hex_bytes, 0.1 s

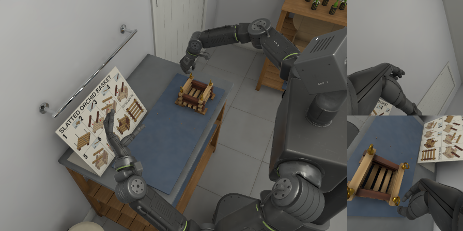R 86 1038 1079, 27 87 40, -76 45 -47, 5, tips 13 27 104, 13 52 105, 5 36 62, -8 34 55, -18 32 50. L -141 684 502, 37 -15 92, 90 30 -31, 81, tips 13 10 103, 18 -89 104, 3 -89 105, -11 -90 102, -24 -88 86. Base. Camera 1195, 0 80 60, 100 0 0

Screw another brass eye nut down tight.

8078058008066B257CF0D800800800800800800800800800800800800800800800800800800800800800000800800800800800800800800800800800800800800800800800800
